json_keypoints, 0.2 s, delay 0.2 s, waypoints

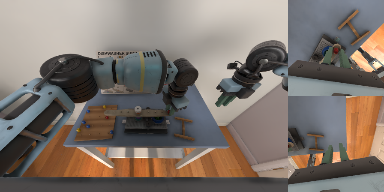R 448 -342 163, 0 0 -100, 11 -99 0, 21. L 446 -122 110, 0 1 -100, -94 -35 0, 23. Base. Head 0 46. Camera 178 0 488, 69 0 -72, 0 -100 0
{"right": {"points": [448.1, -341.7, 282.6, 445.6, -321.5, 162.6, 450.1, -361.8, 162.6]}, "left": {"points": [446.0, -123.2, 230.2, 425.9, -129.9, 110.2, 466.2, -114.7, 110.3]}, "base": [0.0, 0.0, 0.000], "head": [0.001, 0.803]}

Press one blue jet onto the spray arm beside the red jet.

{"right": {"points": [447.3, -342.7, 282.8, 445.6, -321.7, 163.0, 450.1, -362.1, 162.7]}, "left": {"points": [446.6, -111.2, 250.2, 424.5, -118.8, 130.1, 469.5, -101.9, 130.3]}, "base": [0.7, 0.5, -0.001], "head": [-0.010, 0.786]}
